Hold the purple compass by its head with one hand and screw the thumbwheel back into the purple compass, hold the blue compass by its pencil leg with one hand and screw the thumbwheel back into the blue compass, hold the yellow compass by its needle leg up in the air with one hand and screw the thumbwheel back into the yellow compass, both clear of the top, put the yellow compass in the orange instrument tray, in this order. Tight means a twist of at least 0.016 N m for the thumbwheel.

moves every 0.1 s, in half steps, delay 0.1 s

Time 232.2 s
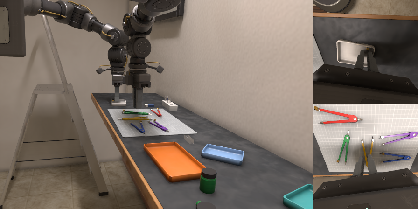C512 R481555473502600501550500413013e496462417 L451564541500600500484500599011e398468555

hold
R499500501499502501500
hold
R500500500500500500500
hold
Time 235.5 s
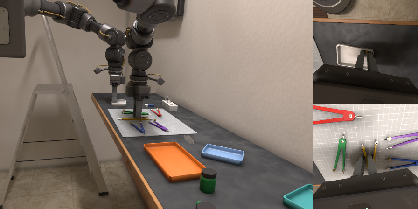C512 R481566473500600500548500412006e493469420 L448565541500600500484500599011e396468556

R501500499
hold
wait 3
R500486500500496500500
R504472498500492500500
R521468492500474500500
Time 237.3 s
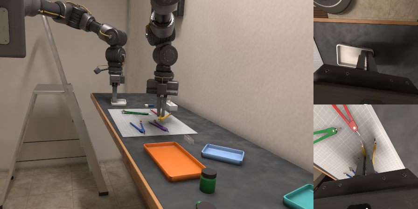C512 R504561466500600500600500494005e499458413 L448565541500600500484500599006e396468556

R529514491500468500500e507520493
R517520493500480500500e505526494
R505522497500490500500e505526497
R501518501500496500500
R500516500
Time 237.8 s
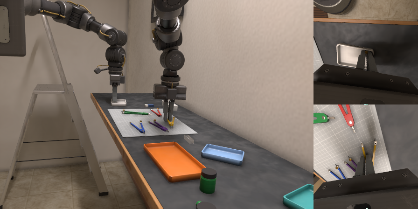C512 R510565464500600500599500515005e501462412 L448565541500600500484500599006e396468556

hold
hold
hold
R500500500500500500510
R500500500500500500508
hold
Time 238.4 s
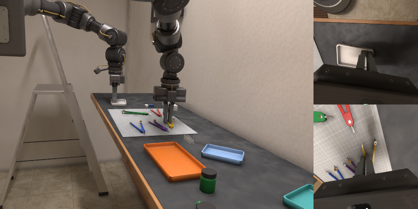C512 R510566464500600500599500516006e500464412 L448565541500600500484500599006e396468556

hold
R500500500504500501500
R500498500514500502500
R499498501526498504500
R499496501537498506500
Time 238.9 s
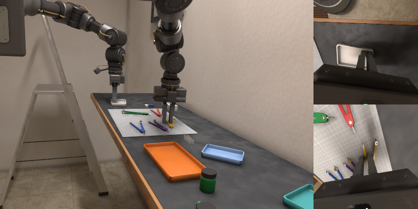C512 R510566464499600506599500516013e502463409 L448565541500600500484500599006e396468556

R499496501544498507500
R499494501547500507500
R499494501549500509500
R499496501549500509500
R499496501550500507500
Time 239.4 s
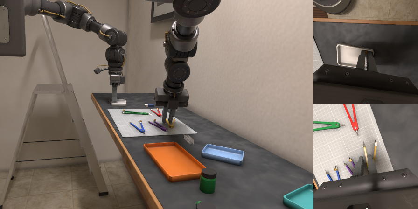C512 R509565465493590542599500517013e514468385 L448565541500600500484500599006e396468556

R499496501550500507500
R500496500544498507500
R500498500536498505500
R501498501524500503500
R499502501511500502500
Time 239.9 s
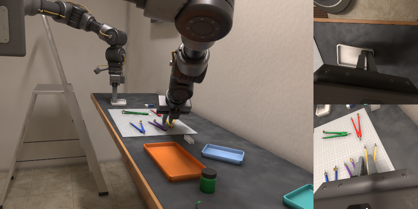C512 R509564465488569571598500517013e517481363 L448565541500600500484500599006e396468556

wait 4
R500502500
hold
hold
hold
R500500500
hold
hold
R500500500500500500487
hold
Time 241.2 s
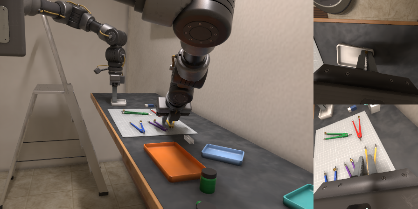C512 R509564466487567573598500517013e516484361 L448565541500600500484500599006e396468556

hold
hold
hold
hold
R500486500 L500482500
R496474499 L501466496
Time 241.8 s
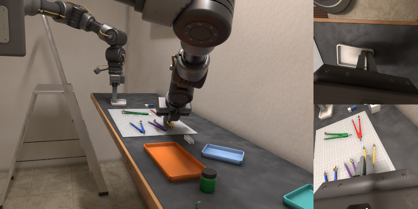C512 R509564466487567573598500517005e516484361 L448565541500600500484500599006e396468556

R479466500500498500500 L512452481500498500500
R453470498500496500500 L525448460
R428474500500494500500 L547456435500496500500e558462468
R411478498500492500500e502490504 L562472413499494501500e581468454
R408482498501492501500e501490511 L571480400500494500500e590480444
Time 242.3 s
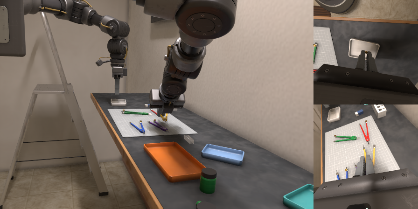C512 R501558465486567573598500519005e517480360 L453554534501600500482500598006e401461553

R418482499501494501500e499494513 L572482398500494500500
R436490499500494500500 L569486398500494500500
R456490501 L571484400500494500500e582486429
R477494501 L571484400499494499500e579478421
R490498499 L572484398499494499500e577480411
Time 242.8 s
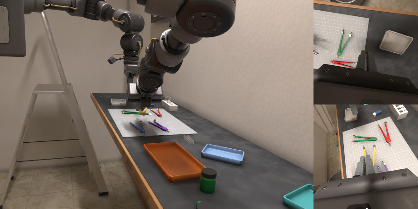C512 R483554465482567572597500524005e517479362 L471550509500600500477500597006e423458538

L569484398500492500500
L570482401
R500498500 L564484410501496499500
L554490422500496497500
L537502447
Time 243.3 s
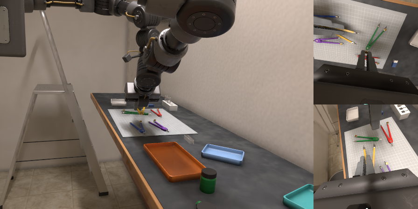C512 R482554465482567572597500525005e517479363 L489546485500600500472500596006e441456515

L520514472500498500500
L508514491
R499500501 L501508499
L500504500
hold
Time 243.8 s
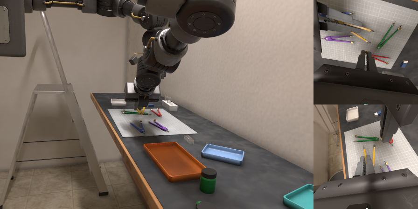C512 R482554465482567572597500525005e517479363 L494548477500600500470500596006e445458507

hold
hold
L494502497
L487504496
L480508493
L475510491e495502512
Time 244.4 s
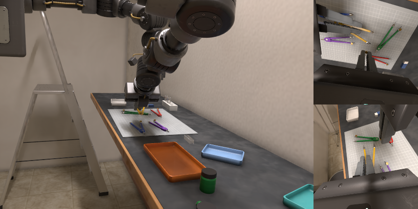C512 R482554465482567572597500525005e517479363 L493548477500600500470500596006e445458508

L480514493e496502510
L486516495
L493516499
L497514500
hold
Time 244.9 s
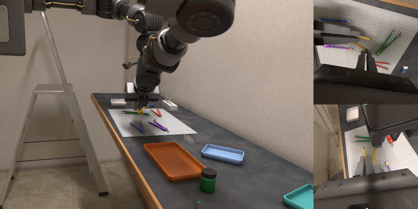C512 R482554465482567572597500525005e517479363 L489552475500600500470500596006e444460509

hold
hold
hold
L500500500499508501500
L500500497500550500500
L500500494500596500500
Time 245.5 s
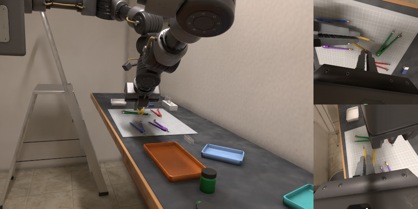C512 R481554465482567572597500525005e517479363 L489553476500600500472500596006e444461509

L500498492500622500500e504468487
L497498492500628500500
L495498493500628500500e503460481
L494498495500630500500
L494500497500630500500
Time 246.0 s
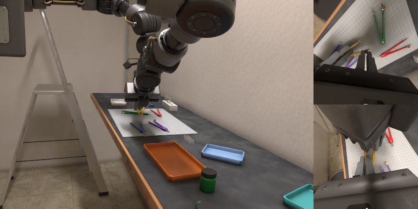C512 R482554465482567572597500525005e517479363 L489553474500600500563500577006e445454506

L494500497500630500500
L493500499500630500500e500478492
L492498500501628499500e499488499
L492500503501630499500e496496507
L493500505500630500500e496498507
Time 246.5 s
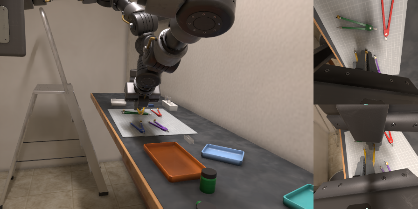C512 R482554465482567572597500525005e517479363 L487553473500600500597500477006e445448503

L495500506500630500500e496496507
L497500506500628500500e497494503
L497500506500630500500e497498506
L499500507500628500500e497500506
L502498507501628499500e499500504
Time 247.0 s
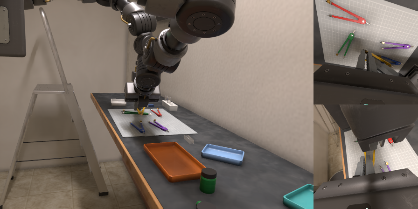C512 R482554465482567572597500524005e517479363 L486553475500600500521500402006e445447504

L502500507501630499500e499502504
L503500505500628500500e499504504
L504500504500622500500e499504504
L503500503500580500500
hold
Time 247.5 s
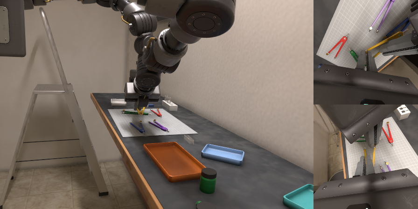C512 R482554465482567572597500524005e517479363 L487553476500600500422500437006e444448505

L500500500
hold
hold
L500496500500502500500
L500492500
hold
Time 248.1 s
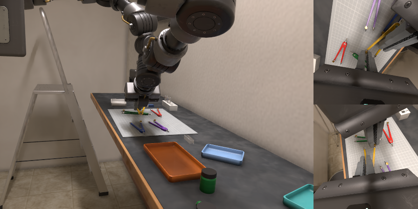C512 R482554465482567572597500524005e517479363 L487553477500600500413500450006e444447505

hold
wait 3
L500500500
L500502500
L500504500
hold
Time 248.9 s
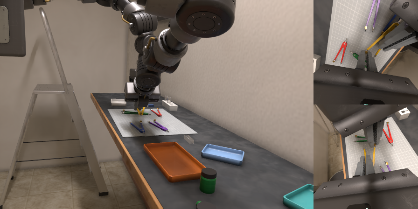C512 R482554465482567572597500524005e517479363 L487553476500600500413500450006e444447505

hold
hold
L499500499500500500510
L499500499500500500507
hold
L500500500
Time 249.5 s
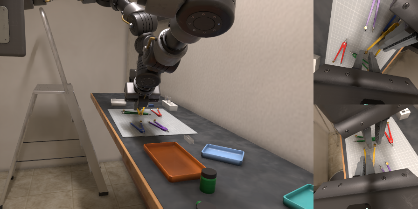C512 R481554465482567572597500525005e517479363 L487553476500600500413500450016e444447505

hold
hold
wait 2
L499498499500450500500
L498498496500400500500
L497500495500374500500
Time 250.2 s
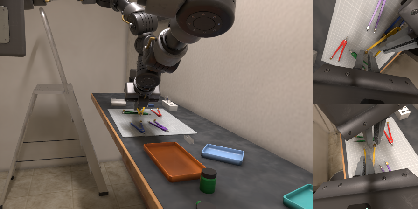C512 R482554465482567572597500525005e517479363 L487553476500600500426500433013e444448505

L498500496500370500500
L500500494500370500500
L503500494500370500500
L503500497500370500500
L501500499500372500500e499518504
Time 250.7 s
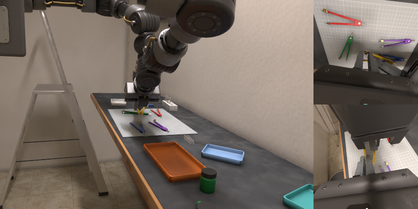C512 R482554465482567572597500525005e517479363 L487553475500600500528500404013e444457510

L503500500500370500500e500508500
L503498500500370500500e501498499
L503498500500370500500e501500499
L503500500500372500500e501498499
L501502501499372501500e500506500
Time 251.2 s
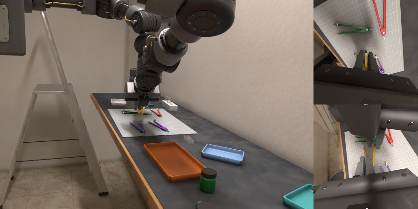C512 R482554465482567572597500525005e517479363 L488552475501600500599499484013e444459510

L501498501499372501500e500498500
L499498501499372501500e499498501
L499498501500370500500e499498501
L499500501500368500500e500498500
L500498500500370500500
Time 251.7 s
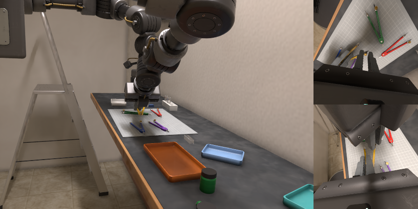C512 R482554465482567572597500524005e517480363 L488552475500600500558500582013e444460510

L500500500499372501500e500502500
L499502499499380501500
L500500500500422500500e500500500
L499500499500466500500
hold
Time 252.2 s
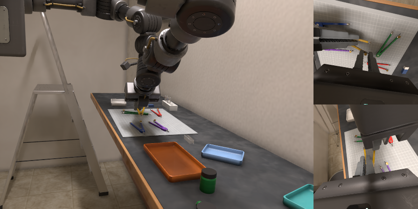C512 R482554465482567572597500525005e517479363 L488552475500600500471500596013e444461511

hold
hold
L500500500500500500486
hold
hold
hold
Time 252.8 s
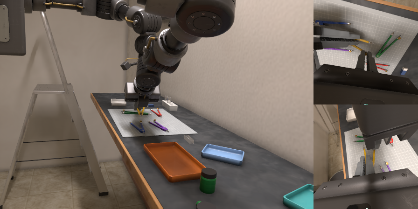C512 R482554465482567572597500525005e517479363 L488553475500600500470500595007e444460510

L500500500500528500500
L500500500500576500500
L500498500500612500500
L500498500500626500500e502466489
L500498500501630499500
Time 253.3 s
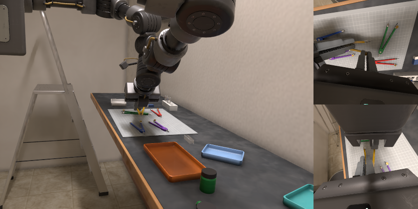C512 R482554465482567572597500525005e517479363 L488553475500600500513501599006e444458510

L500500500501630499500
L500498500500628500500e503466481
L500500500500628500500
L500498500501628499500
L500498500501630499500e501482490
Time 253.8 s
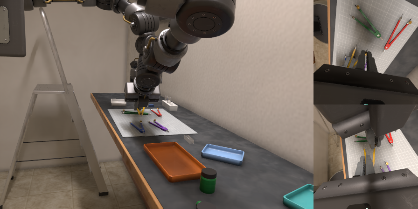C512 R482554465482567572597500524005e517479363 L488553475500600500595500532006e445450505

L500498500500628500500e500494497
L500500500500630500500e500500500
L500500500500628500500e500500500
L500500500499630499500e500498500
L500500500499628499500e500498500
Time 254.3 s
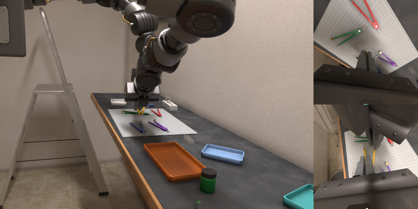C512 R482554465482567572597500524005e517479363 L488552475500600500569500428006e445448504

L500500500500628497500e500498500
L500500500501630499500e500500500
L500500500500632500500e500506503
L500500500500630500500e500500500
L500498500500628500500e500498500
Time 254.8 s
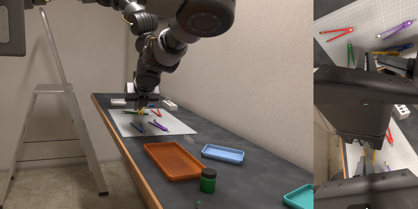C512 R482554465482567572597500524005e517479363 L488553475500600500465500406006e445447504

L500498500500602500500
L500500500500556500500
hold
hold
L500498500499500499500
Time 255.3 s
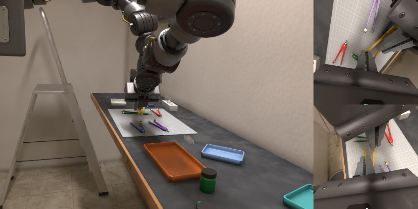C512 R482554465482567572597500524005e517479363 L488553475500600500414500450006e445447503

hold
hold
L500500500500500500510
L500500500500500500507
hold
